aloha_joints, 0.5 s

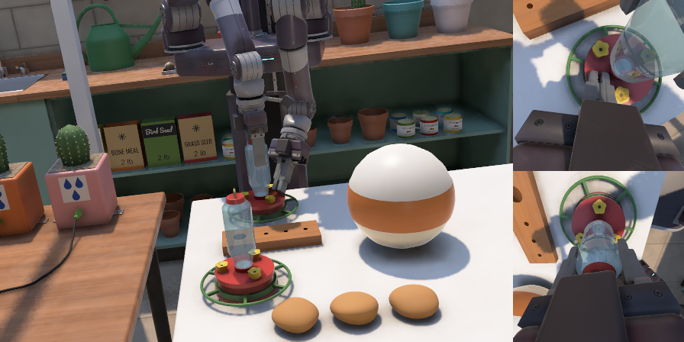R joints -33 53 25 67 0 35 101, 458 72 150, 1 0 -100, -93 -38 -1, 55. L joints -4 60 39 97 -15 -58 -7, 441 117 61, 61 -25 -75, -39 -92 -1, 4. Torso joints 777. Camera 1797 337 616, -92 -19 -34, -16 98 -11
[-0.064, 1.055, 0.678, 1.700, -0.255, -1.005, -0.120, 0.05, -0.581, 0.925, 0.432, 1.168, -0.004, 0.611, 1.769, 0.58, 0.777]

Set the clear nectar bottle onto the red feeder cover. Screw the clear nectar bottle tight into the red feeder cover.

[-0.063, 1.052, 0.680, 1.703, -0.256, -1.007, -0.120, 0.08, -0.583, 0.922, 0.432, 1.170, -0.009, 0.613, 1.720, 0.52, 0.777]
